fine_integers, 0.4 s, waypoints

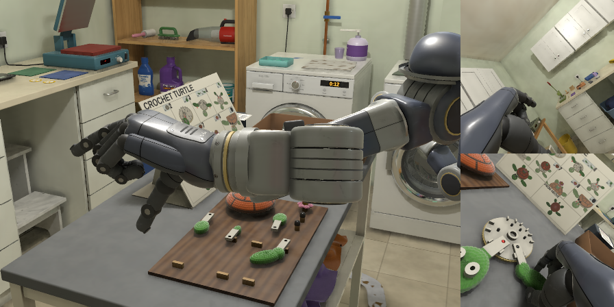R 493 -254 19, 8 6 -100, 89 45 10, 16, tips 15 26 124, 15 69 125, 6 45 63, -10 43 56, -22 42 51. L 251 740 371, 69 29 -67, -62 -24 -75, 66, tips 15 10 124, 15 -98 126, 6 -43 74, -10 -40 66, -22 -39 60. Base. Camera -176 1064 597, 59 -73 -35, -78 -63 0
49309,-25425,1862,16272,26439,1433,1584,1532,2587,12427,1520,6869,12510,648,4475,6291,-998,4289,5605,-2176,4189,5092,25121,73966,37097,-19656,13320,-5827,6555,1512,972,12371,1499,-9817,12569,603,-4348,7437,-1004,-3987,6608,-2157,-3882,6004,0,0,0

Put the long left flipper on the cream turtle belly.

49320,-25445,1805,16273,26441,1440,2310,1534,2051,12435,1518,7461,12533,649,4403,6359,-1026,4240,5631,-2119,4117,5111,25929,70671,35401,-20548,14977,-3810,4278,1512,-328,12471,1507,-7730,12546,605,-4309,7465,-1010,-3995,6602,-2132,-3881,5986,2,-4,-1
